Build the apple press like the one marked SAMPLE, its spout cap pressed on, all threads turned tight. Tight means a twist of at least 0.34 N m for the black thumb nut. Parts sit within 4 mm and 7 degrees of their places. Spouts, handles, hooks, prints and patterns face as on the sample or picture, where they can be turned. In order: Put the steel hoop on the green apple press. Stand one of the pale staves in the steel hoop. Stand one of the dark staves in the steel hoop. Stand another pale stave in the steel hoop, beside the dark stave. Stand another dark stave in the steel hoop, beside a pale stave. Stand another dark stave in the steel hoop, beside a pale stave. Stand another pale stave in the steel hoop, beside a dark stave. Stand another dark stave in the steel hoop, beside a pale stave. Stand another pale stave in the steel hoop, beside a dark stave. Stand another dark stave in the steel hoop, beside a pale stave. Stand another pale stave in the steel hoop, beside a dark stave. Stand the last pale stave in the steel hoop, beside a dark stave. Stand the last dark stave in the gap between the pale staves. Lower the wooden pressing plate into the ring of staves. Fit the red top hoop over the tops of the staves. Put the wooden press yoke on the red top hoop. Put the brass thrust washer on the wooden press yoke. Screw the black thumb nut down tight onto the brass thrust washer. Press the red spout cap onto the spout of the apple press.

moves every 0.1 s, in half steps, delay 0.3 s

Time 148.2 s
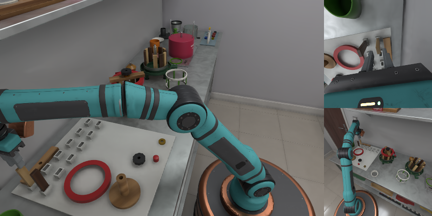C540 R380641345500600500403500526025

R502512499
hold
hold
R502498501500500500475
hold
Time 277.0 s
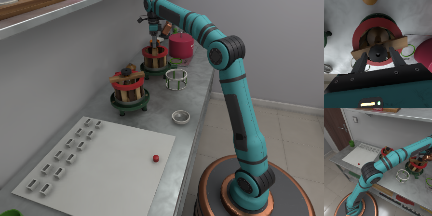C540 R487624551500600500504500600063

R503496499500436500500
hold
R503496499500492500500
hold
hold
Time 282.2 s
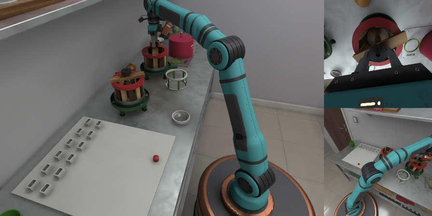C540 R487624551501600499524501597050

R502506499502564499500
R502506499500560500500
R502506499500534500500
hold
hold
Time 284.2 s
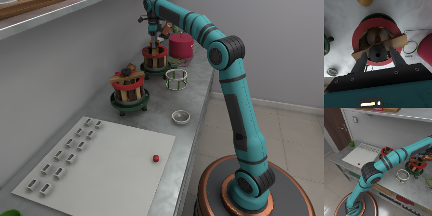C540 R487624551501600500508500600064

hold
R502496498500502500460
R502496498500500502460
R502496498500500502460
R502496498500500502490
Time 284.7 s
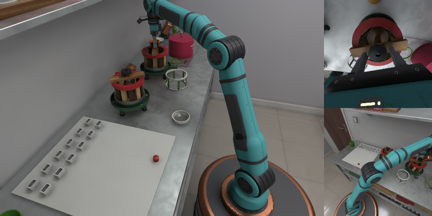C540 R487625551501600500494500600064

R502498498500500500490
R502502498500500500490
R502506498500518500500
R502506500500548500500
R502506500500562500500
R502506500500548500500
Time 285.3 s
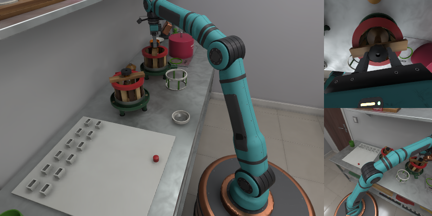C540 R487625551501600500495500600050

hold
hold
hold
R502506500500528500500
R504504499500544502500
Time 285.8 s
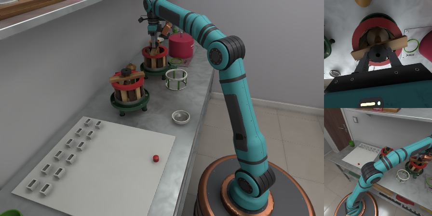C540 R487625551501600500520500598050

R504504499500544500500
hold
R502504499500512500500
hold
hold
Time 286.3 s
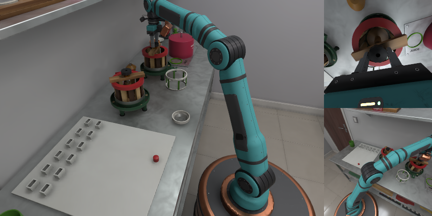C540 R487625551501600500538500592050

hold
R502504499500524500500
R502504499500540500500
R502504499500538500500
hold
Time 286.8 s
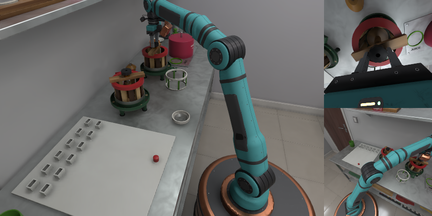C540 R487625551501600500541500591050

hold
hold
R502504499498508501518
hold
hold
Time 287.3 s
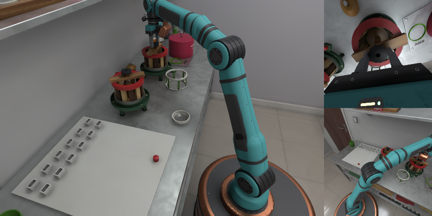C540 R487625551501600500554500584050

hold
hold
hold
hold
R504478499
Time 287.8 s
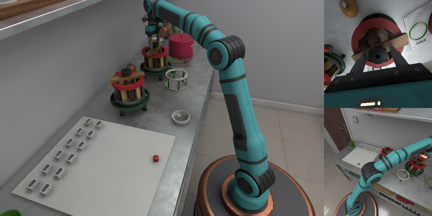C540 R487626551501600499557500582068

R507460495500498500500
R516452489502494499500
R529458475501488497500
R545472453498478497500
R552488433498468497500
R544498418498460497500
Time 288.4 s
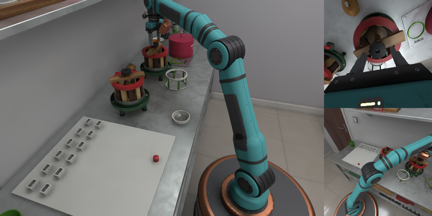C540 R488620550501600500555500583068

R528504411496456497473
R513510411497454497500
R508512414497454497500
R505512414497454497500
R503512412496454499500
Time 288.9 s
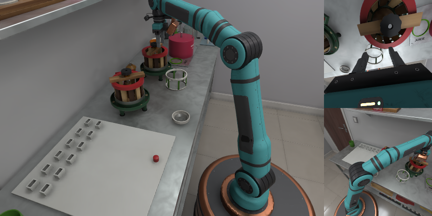C540 R497619534504600498530500595049

R501512413496454499500
R500514412496454500500
R500514414496454500500
R499514413494454499500
R499514414494456499500
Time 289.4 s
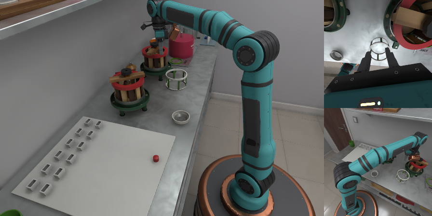C540 R497622514507600498494503600041

R499516413494456499500
R500516411496456501500
R499516411496454500500
R501516413494454499500
R500516414494454499500
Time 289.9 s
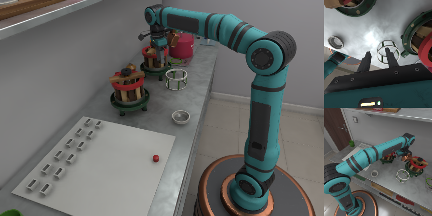C540 R496627495509600497459507591041

R500518412493454500500
R499518412493454499500
R499518411493456499500
R498518412494456500500
R499518412493456501500
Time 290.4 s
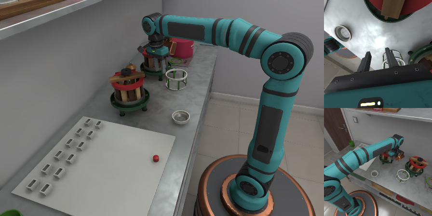C540 R496631475510599496429511570041

R501518412493454500500
R498516413491454501500
R498516414491454500500
R498516413491456499500
R500516412492456500500
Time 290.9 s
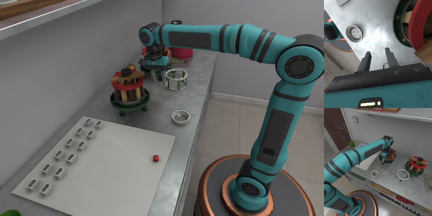C540 R495636455513599495409514540041

R501516414492456500500
R501514415490456502500
R499514414490456501500
R499512412490456500500
R500514412490454501500
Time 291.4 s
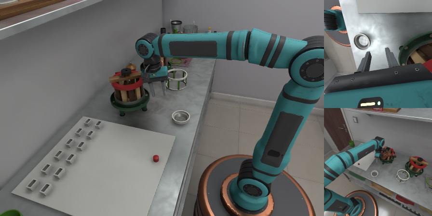C540 R494640436516599494401516504041

R500512413490454501500
R499512414489456502500
R499514414491456502500
R497514413490456503500
R499514413490456502500
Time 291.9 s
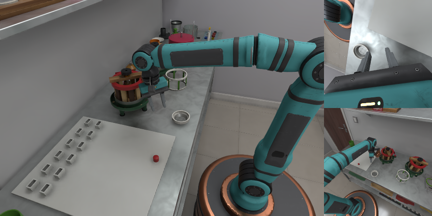C540 R494644416518598493407515468041

R498514414487456502500
R497516414489456502500
R495516415488456503500
R495518415489456501500
R497522417487456501500
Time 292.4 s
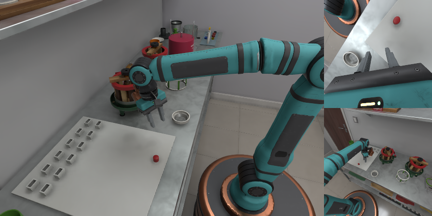C540 R493648396520598492424510436041

R499526418487458500500
R500538428487464499500
R499548442490472499500
R499550464493482499500
R500540482
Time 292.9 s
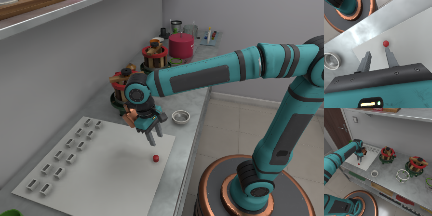C540 R492653377522597491450503413041

R503522497
hold
hold
hold
hold
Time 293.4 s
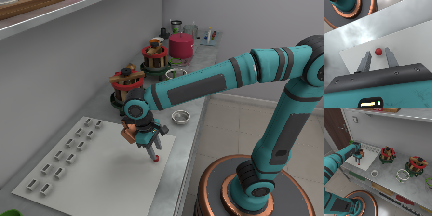C540 R491662371524597490460500408041

hold
hold
R501500502
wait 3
R500506500
R501518502
R501534502
R501540502
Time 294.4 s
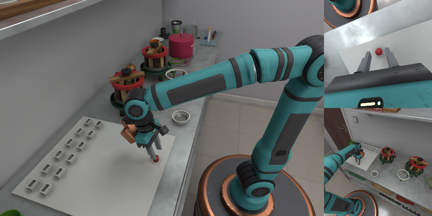C540 R491663371524597490459500409041

R500536500
R500526500
hold
R503504501
hold
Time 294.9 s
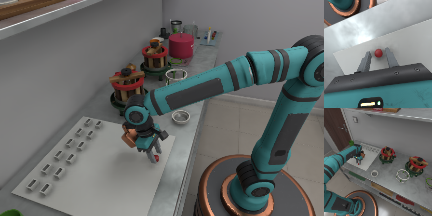C540 R491670371524597490460500409041

R503498501500498500460
hold
hold
R502498499
hold
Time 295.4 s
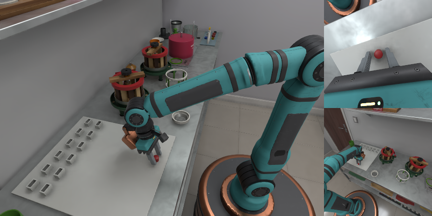C540 R491671372524597490460500408034

hold
R503480501
R503462507501498502500
R505446526502492504500
R509442551501482506500
R513450579501472508500
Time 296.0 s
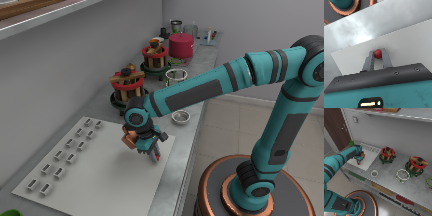C540 R491670372524597490460500408022

R517460601502464510500
R519472616503458510500
R519478621502456508500
R519480623501456506500
R520480622503456506500
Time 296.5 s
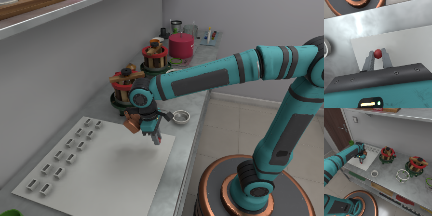C540 R493659387520598494478498402022

R520482623502456506500
R522484622502456504500
R521484622502456504500
R521484623502454502500
R521482622501454502500
